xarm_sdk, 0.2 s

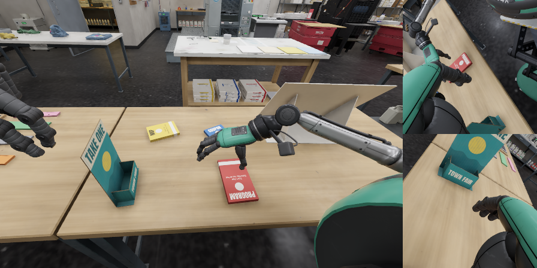R 371 -215 114, 4 18 -98, 49 85 18, 96, tips 15 -19 119, 21 113 121, 4 113 121, -12 114 117, -28 111 97. L 352 155 343, 4 4 -100, 37 93 5, 96, tips 16 13 123, 23 -102 125, 6 -106 125, -10 -40 66, -22 -39 60. Base. Camera 116 -33 492, 69 -31 -66, -38 -92 3
right.set_servo_cartesian([371.3, -215.5, 114.2, 169.9, -3.3, 150.7])
right.set_gripper_position(850)
right.move_thumb(14.6, -18.5, 119.0)
right.move_index(21.0, 113.0, 120.5)
right.move_middle(4.1, 113.2, 121.4)
right.move_ring(-12.3, 114.1, 117.4)
right.move_little(-27.9, 111.1, 97.5)
left.set_servo_cartesian([352.4, 154.8, 342.6, 177.3, 1.2, 158.4])
left.set_gripper_position(850)
left.move_thumb(15.5, 12.5, 122.7)
left.move_index(23.1, -102.3, 125.4)
left.move_middle(6.2, -106.1, 124.8)
left.move_ring(-9.8, -40.2, 65.9)
left.move_little(-21.6, -39.1, 59.7)
base.move(0.0, 0.0, 0.0)

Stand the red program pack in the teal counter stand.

right.set_servo_cartesian([345.5, -244.4, 89.6, 175.3, -1.5, 158.4])
right.move_thumb(14.7, -18.8, 119.0)
right.move_index(21.0, 112.9, 120.6)
right.move_middle(4.1, 114.1, 121.6)
right.move_ring(-12.3, 113.9, 117.1)
right.move_little(-27.7, 111.0, 97.1)
left.set_servo_cartesian([352.0, 154.5, 342.6, 177.2, 1.2, 158.4])
left.set_gripper_position(848)
left.move_thumb(15.5, 12.6, 122.7)
left.move_index(23.3, -105.5, 123.9)
left.move_middle(6.2, -106.3, 124.7)
left.move_ring(-9.8, -40.2, 65.7)
left.move_little(-21.4, -39.1, 59.7)
base.move(-0.1, 0.0, 0.0)
